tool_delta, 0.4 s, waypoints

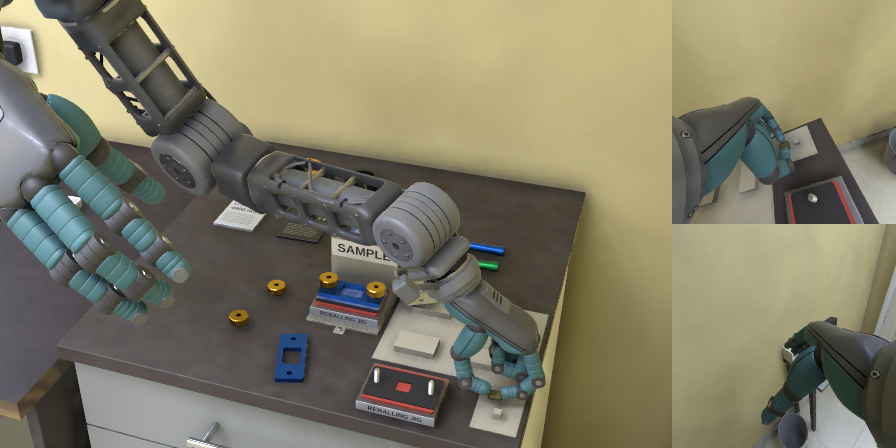R -112 304 485, 68 72 11, 25 -10 -96, 96, tips 15 -12 123, 21 106 124, 4 106 125, -13 107 122. L 177 732 801, -3 99 -14, -98 0 21, 4, tips 18 -33 106, 18 -59 108, 6 -45 65, -10 -42 58. Base. Camera 1547, 0 53 85, 100 1 0

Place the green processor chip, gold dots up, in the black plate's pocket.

R500500500 L505512470508495523496t500497498i501504498m500500500r500501501 B500500500
